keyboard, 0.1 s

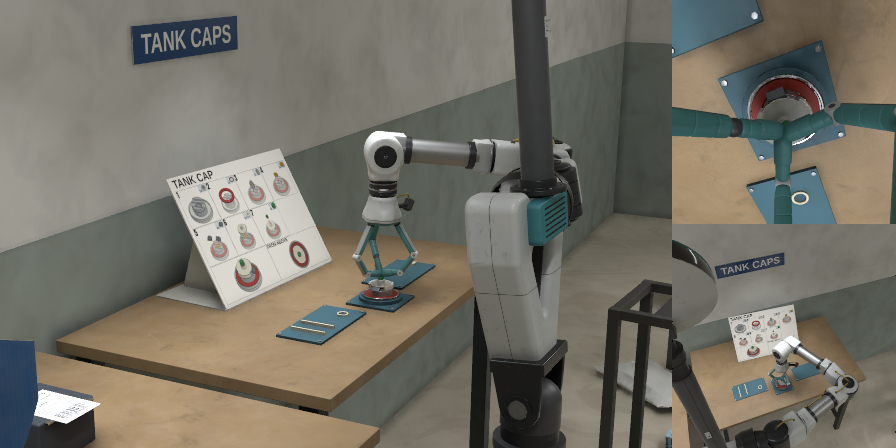R 96 700 2148, -1 100 0, 23 0 -97, 0, tips 0 -6 163, 4 3 162, -5 2 162. Base. Camera 731, 0 25 97, 100 0 0

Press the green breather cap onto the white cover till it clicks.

> d1 r12 i1 j1 z25 thumb 0 -13 4 index 13 7 4 middle -12 7 4
